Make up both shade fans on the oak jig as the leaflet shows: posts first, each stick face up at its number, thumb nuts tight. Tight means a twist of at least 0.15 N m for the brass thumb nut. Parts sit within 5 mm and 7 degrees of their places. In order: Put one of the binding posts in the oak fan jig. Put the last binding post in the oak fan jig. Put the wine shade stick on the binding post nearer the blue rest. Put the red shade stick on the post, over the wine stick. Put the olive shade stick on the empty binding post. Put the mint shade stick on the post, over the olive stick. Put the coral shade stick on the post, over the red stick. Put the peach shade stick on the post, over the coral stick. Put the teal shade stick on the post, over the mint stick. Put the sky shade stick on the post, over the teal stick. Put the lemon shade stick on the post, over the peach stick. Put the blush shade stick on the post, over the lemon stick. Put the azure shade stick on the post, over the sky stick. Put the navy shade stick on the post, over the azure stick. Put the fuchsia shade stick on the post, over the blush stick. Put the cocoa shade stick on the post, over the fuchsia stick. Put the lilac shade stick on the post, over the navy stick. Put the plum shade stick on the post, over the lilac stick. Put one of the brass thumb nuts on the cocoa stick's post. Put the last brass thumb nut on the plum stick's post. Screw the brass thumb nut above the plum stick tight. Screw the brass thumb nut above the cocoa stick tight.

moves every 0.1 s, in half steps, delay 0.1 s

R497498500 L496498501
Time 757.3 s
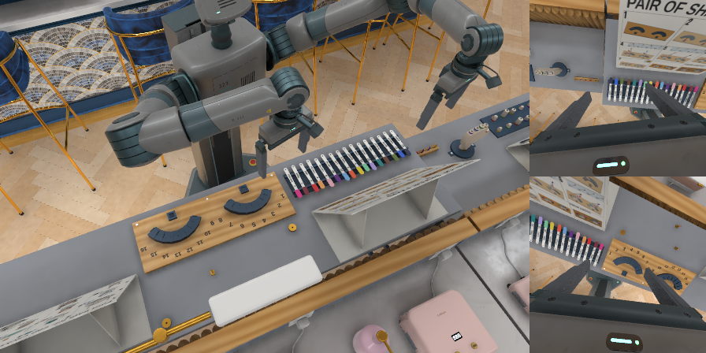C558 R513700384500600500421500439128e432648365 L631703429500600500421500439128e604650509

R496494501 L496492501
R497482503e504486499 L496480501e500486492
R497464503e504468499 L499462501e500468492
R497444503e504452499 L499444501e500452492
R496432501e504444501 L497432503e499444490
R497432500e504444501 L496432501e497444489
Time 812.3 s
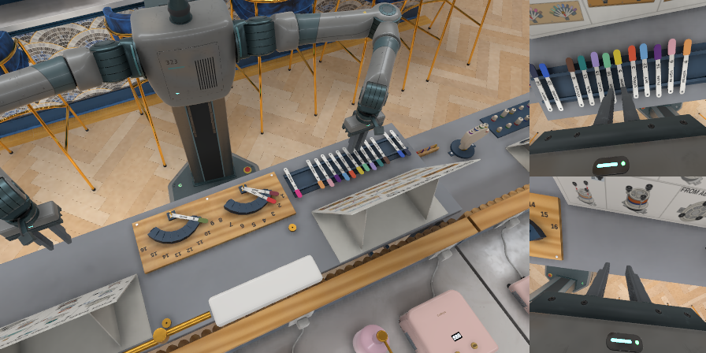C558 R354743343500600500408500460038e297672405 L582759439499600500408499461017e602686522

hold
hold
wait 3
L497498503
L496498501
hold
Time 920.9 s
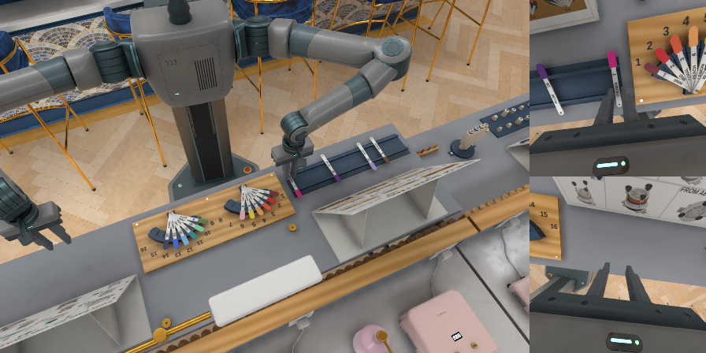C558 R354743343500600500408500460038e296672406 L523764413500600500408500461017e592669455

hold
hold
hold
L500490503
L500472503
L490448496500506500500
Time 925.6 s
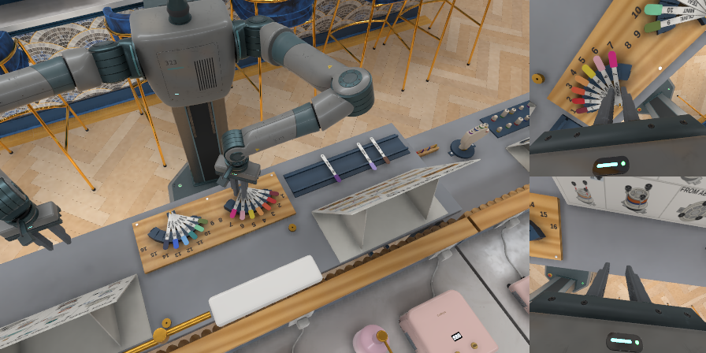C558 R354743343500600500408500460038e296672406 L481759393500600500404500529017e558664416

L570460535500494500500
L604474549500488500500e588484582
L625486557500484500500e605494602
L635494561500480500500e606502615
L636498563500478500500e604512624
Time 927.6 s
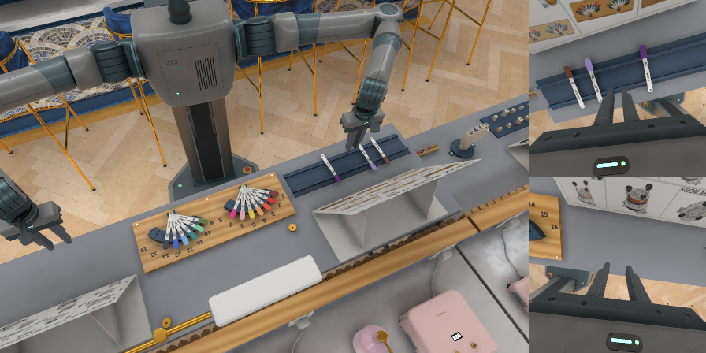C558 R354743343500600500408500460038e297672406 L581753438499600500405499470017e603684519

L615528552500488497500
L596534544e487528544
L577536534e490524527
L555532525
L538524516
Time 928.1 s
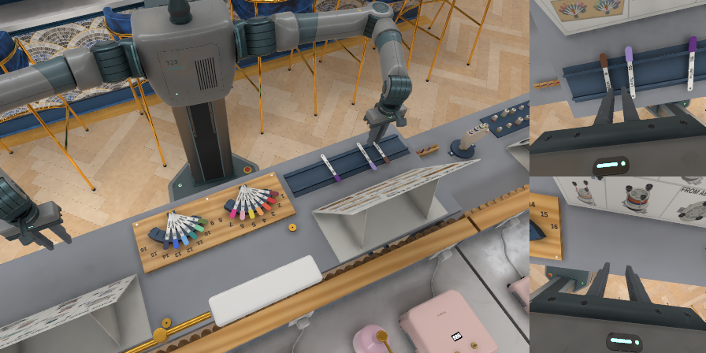C558 R354743343500600500408500460038e297672405 L602759447499600500407499464017e600691532

L521516510
hold
hold
L500498503
hold
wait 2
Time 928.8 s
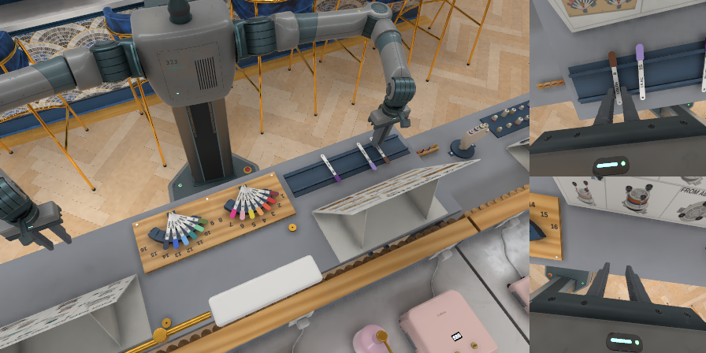C558 R354743343500600500408500460038e297672405 L606762449500600500407500464017e599692534

hold
L497498500
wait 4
L499502501
L499506501
L499510501
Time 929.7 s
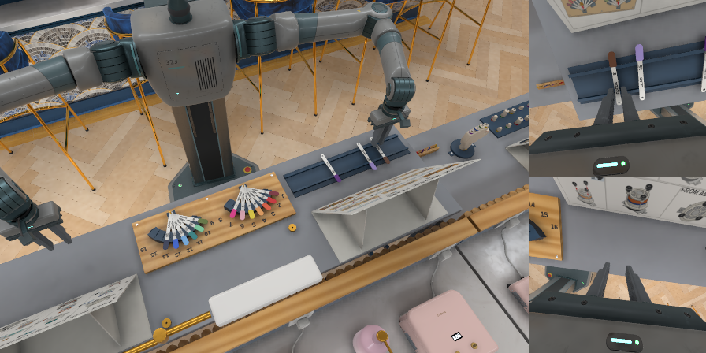C558 R354743343500600500408500460038e297672405 L606762449500600500407500464017e599692534

L499510501
L500508503
L500506503
L500504503
hold
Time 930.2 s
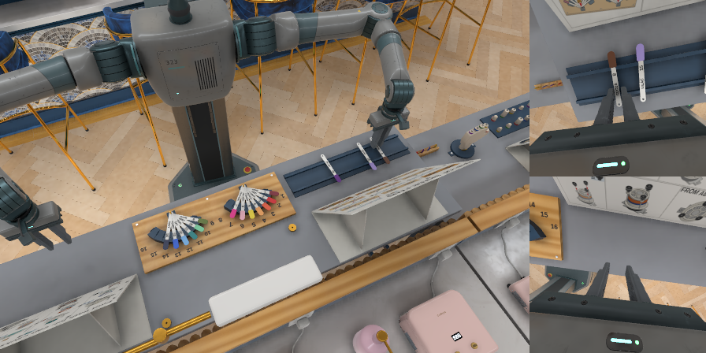C558 R354743343500600500408500460038e297672405 L606764449500600500407500464017e599692534

L499500501
L499500501500500500483
hold
hold
hold
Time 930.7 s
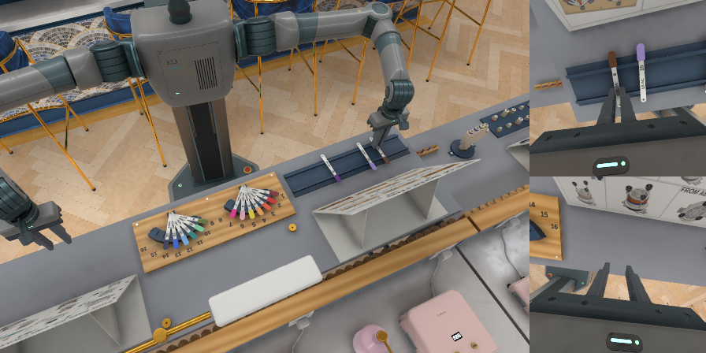C558 R354743343500600500408500460038e297672405 L606764449500600500407500464010e599692534

L497496503
L497482503
L496462501
L480438494
L459428484
L425440469500506500500
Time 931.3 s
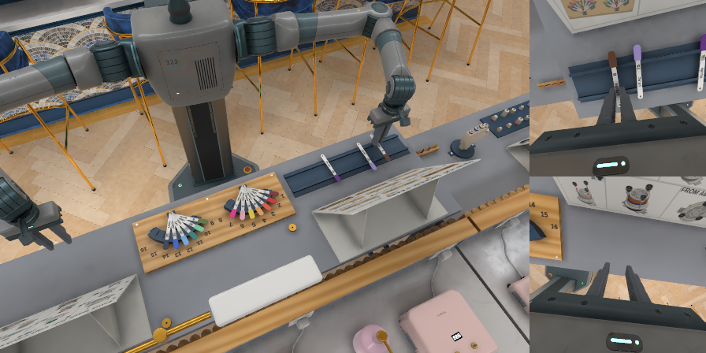C558 R354743343500600500408500460038e297672405 L604758448500600499407500463010e599692534

L397464458500510500500
L378484449501518501500
L368494444501522501500
L365498444501528501500
L365500444500530503500e511446391
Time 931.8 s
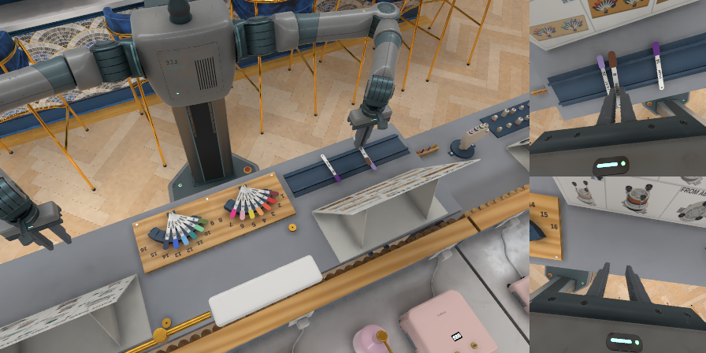C558 R354743343500600500408500460038e297671405 L583752438501600500404501473010e602686523

L364500446500534503500e507442381
L365498444499536501500e502442373
L365498444499536501500e492442360
L364498443499538501500e484446351
L365500444500538503500e472448345
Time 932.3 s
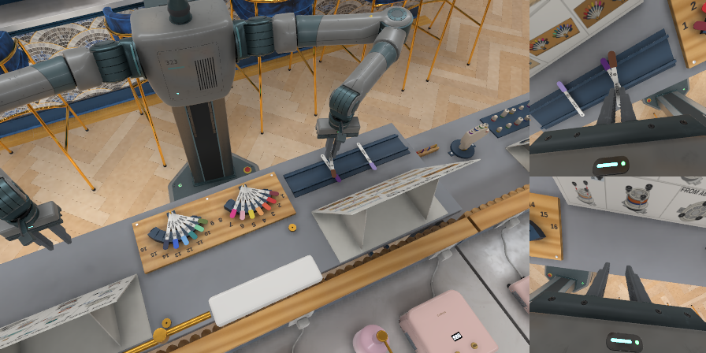C558 R354743343500600500408500460038e297671405 L556752426501600500400501496010e604674499

L365500444500540503500e462450344
L365500444500538503500
L364498443499538501500
L364498443499538501500
L365498442499538501500
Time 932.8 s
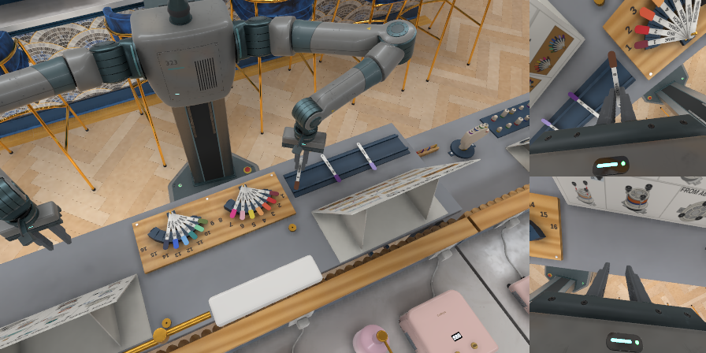C558 R354743343500600500408500460038e297672406 L529752414501600500403501523010e596664466

L366500443500536503500e413478356
L366498443500534503500
L366498446500530503500
L368500444499528501500
L375502449499522501500e397498394
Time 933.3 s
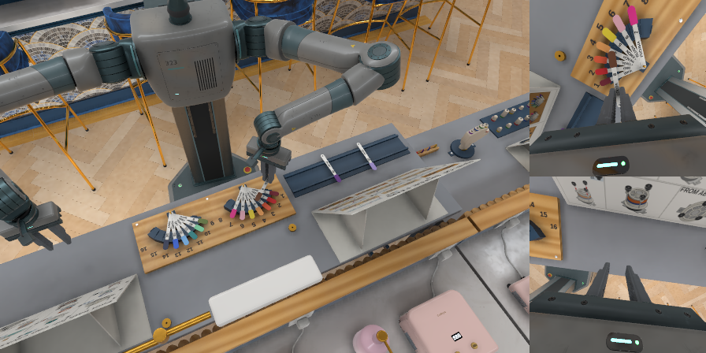C558 R354743343500600500408500460038e296672406 L502752402501600501411500546010e578660437

L387504453499516501500e404502410
L404508462e416504428
L423510469e431506444
L442512478
L461508485
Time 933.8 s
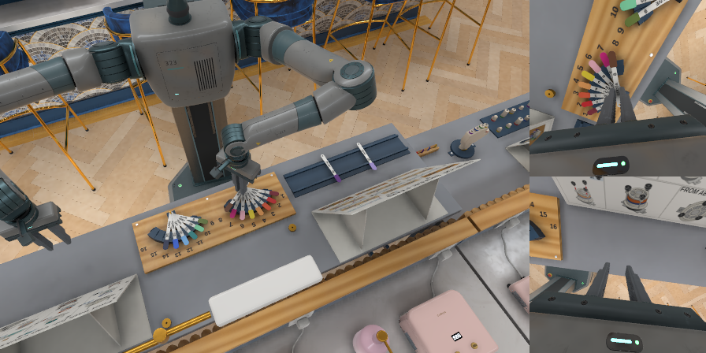C558 R354743343500600500408500460038e296672406 L481754393501600501416500554010e559659418

L477506491
hold
hold
L501498501499500501500
hold
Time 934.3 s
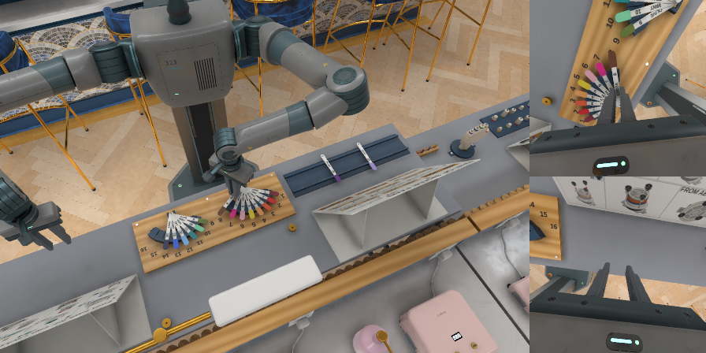C558 R354743343500600500408500460038e296671406 L477755391500600500416500554010e554660414

hold
L507498510
L513500516
L515500519
L513502516
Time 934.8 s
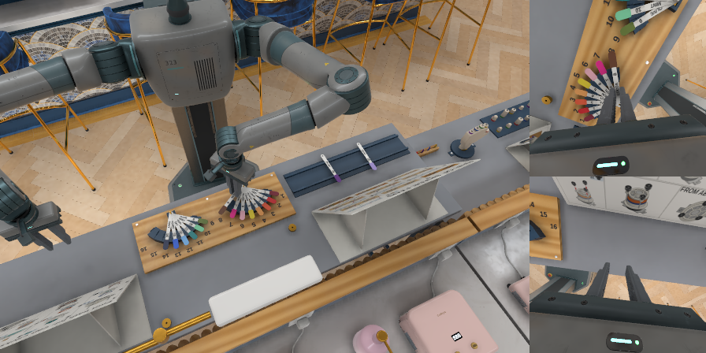C558 R354743343500600500408500460038e296671406 L478755392500600500416500554010e555660415

L508504511
L504504507
L501508504
L501508501
hold
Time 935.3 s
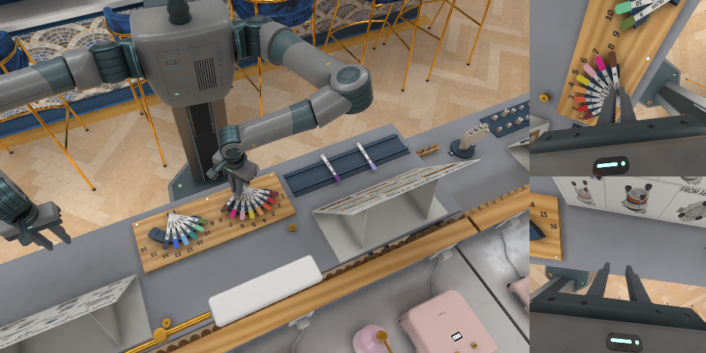C558 R354743343500600500408500460038e296671406 L479756394500600500416500554010e556661416

L503504503
hold
hold
L500498503
hold
hold
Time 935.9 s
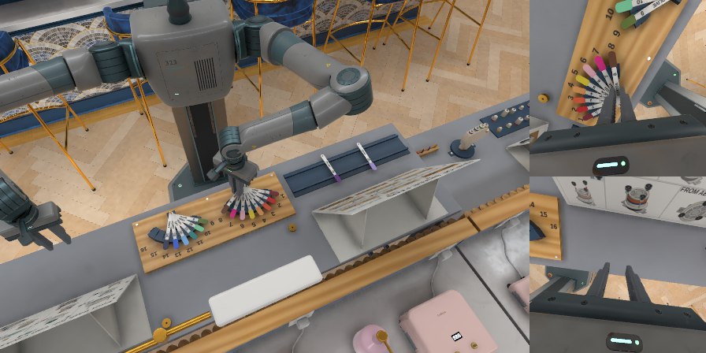C558 R354743343500600500408500460038e296672406 L479757394500600500416500554010e556662416

hold
L503498503
hold
hold
hold
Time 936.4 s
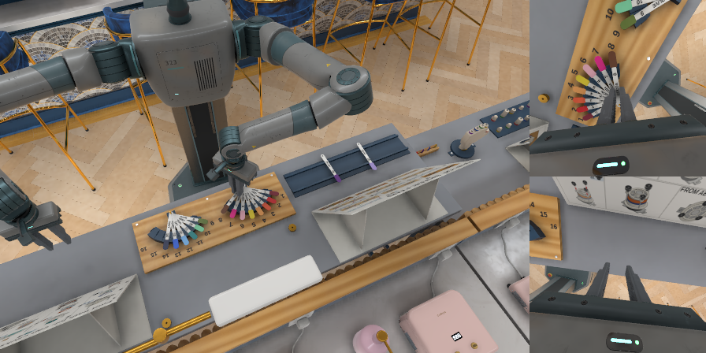C558 R354743343500600500408500460038e296671406 L479757394500600500416500554010e556662416

L501504504
L501510504
L501512504
L501510501500502500510
L501506501500502500507
hold
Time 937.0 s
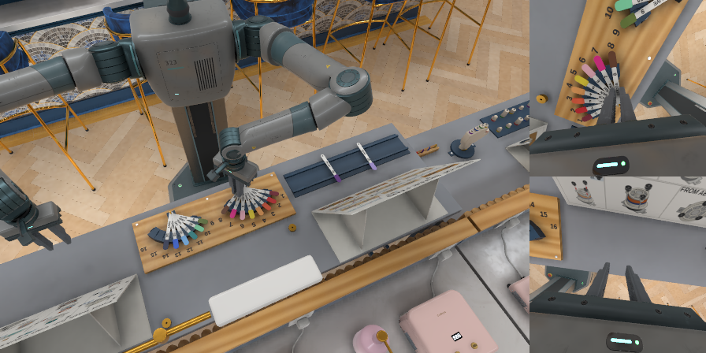C558 R354743343500600500408500460038e296671406 L479759394500600500416500554020e556663416

hold
L503496503
L504482504
L514464509500498500500
L541458519500494500500
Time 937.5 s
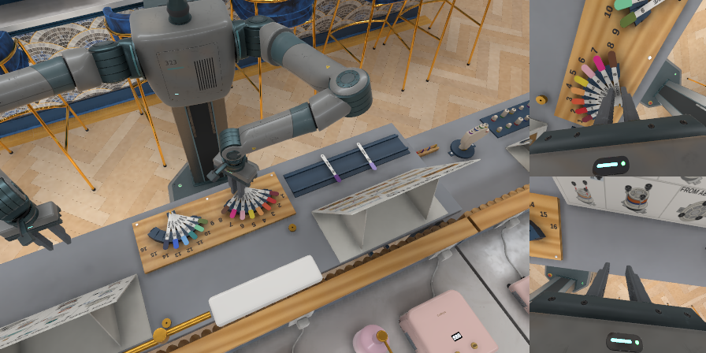C558 R354743343500600500408500460038e296672406 L479759394500600500416500554017e556663416

L572462533500490500500e563476556
L604476547500482500500e589484580
L624488555500476500500e603494598
L634496560500470500500e609506612
L636498560500466500500e609514623
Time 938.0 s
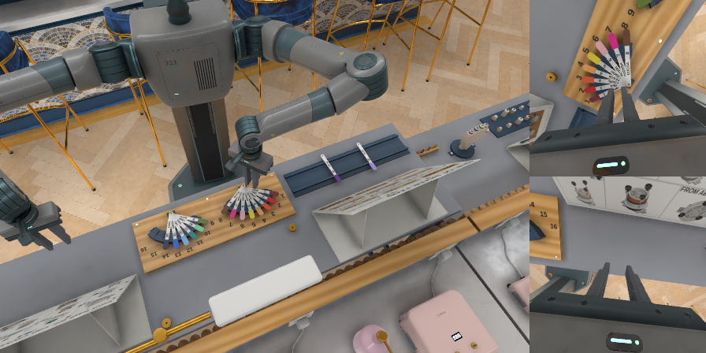C558 R354743343500600500408500460038e296672406 L491753399500600500413500548017e570659428

L636498560500462500500e600516631
L636498560501460499500
L636500560501458499500
L636500560501458499500
L636500560501456499500
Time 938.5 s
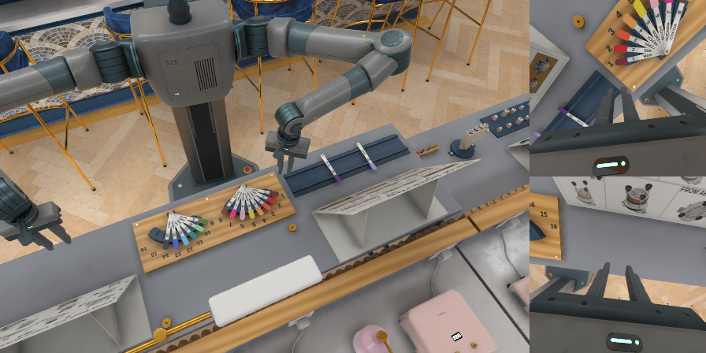C558 R354743343500600500408500460038e296672406 L518752410499600499403500525017e591662456

L638498561501456499500e554536656
L638500561501456499500e545538658
L636498560500458497500
L636500560500460497500
L636500560500462497500
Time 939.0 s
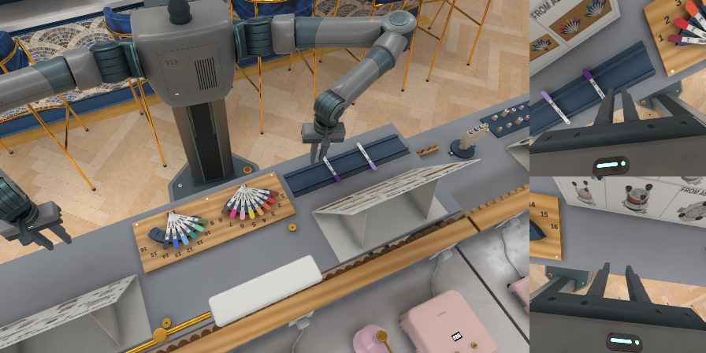C558 R354743343500600500408500460038e296672406 L549752424499600500400499492017e602670489

L636502560501464499500
L635506558501468499500
L627518553501476499500
L615528550500482497500
L596536541
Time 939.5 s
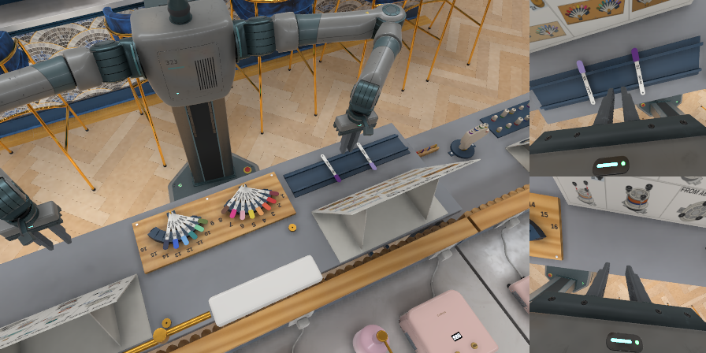C558 R354743343500600500408500460038e297672406 L576754435499600500405499468017e603682516

L576536532
L553532523
L537524517
hold
L510506504
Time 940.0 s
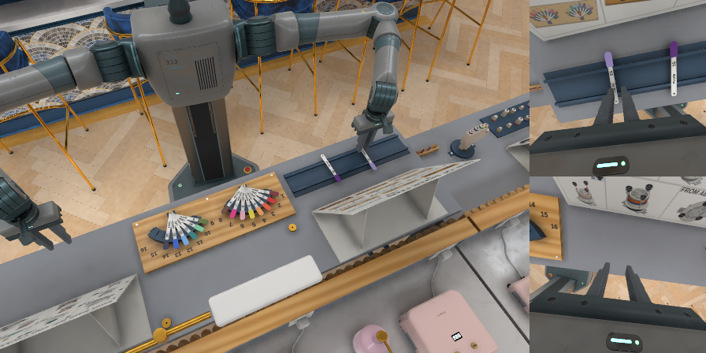C558 R354743343500600500408500460038e297672405 L591761442500600500407500464017e601688526

L503500503500500500500
hold
L499498501
hold
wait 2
L497498500
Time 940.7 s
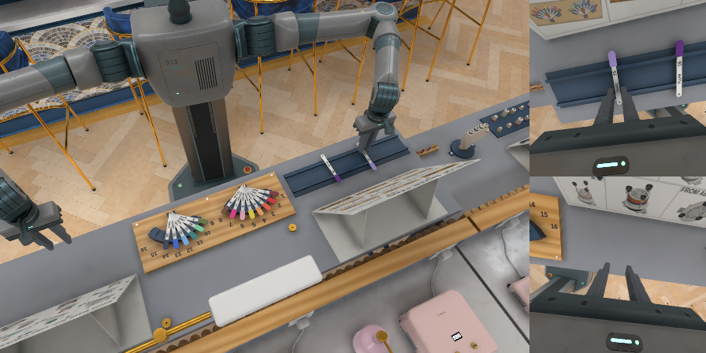C558 R354743343500600500408500460038e297672405 L592762442500600500407500464017e601688527

hold
hold
hold
L499502501
L499506501
L499510501
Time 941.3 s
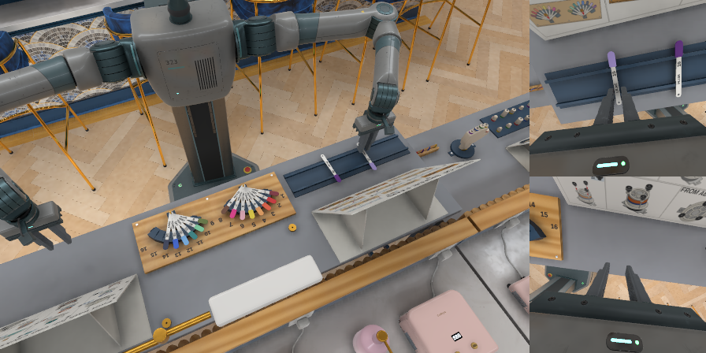C558 R354743343500600500408500460038e297672405 L592762442500600500407500464017e601688526

L500510503
L500510503
L500508503
L499506501
hold
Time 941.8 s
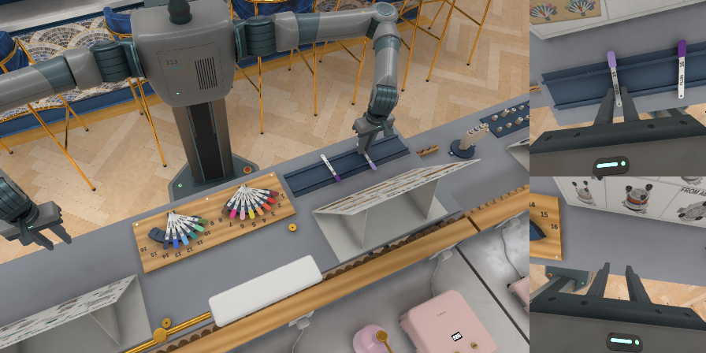C558 R354743343500600500408500460038e297672405 L592764442500600500407500464017e601688526

hold
hold
L499500501500500500483
hold
hold
hold
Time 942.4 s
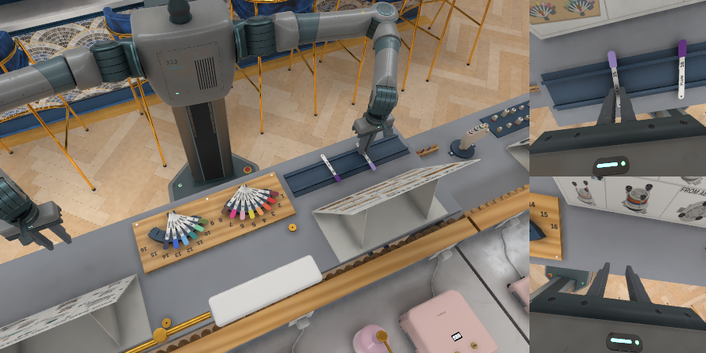C558 R354743343500600500408500460038e297672405 L592764442500600500407500464010e601688526

L500490503
L500472503
L490450498
L473430490
L444432477
L413452462
